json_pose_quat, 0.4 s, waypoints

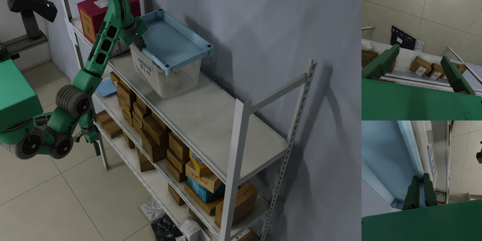R 595 -60 1606, 37 5 -93, -93 0 -37, 12. L 319 82 1028, 0 0 -100, 0 100 0, 104. Base. Camera -66 -1250 2576, 40 56 -72, 81 -59 -1
{"right": {"position": [0.595, -0.060, 1.606], "rotation": [0.151, -0.699, 0.689, -0.116], "gripper": 0.012}, "left": {"position": [0.319, 0.082, 1.028], "rotation": [0.000, 0.000, 1.000, 0.000], "gripper": 0.104}, "base": [0.000, 0.000, 0.000]}

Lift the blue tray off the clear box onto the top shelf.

{"right": {"position": [0.596, -0.063, 1.616], "rotation": [0.155, -0.698, 0.688, -0.119], "gripper": 0.000}}
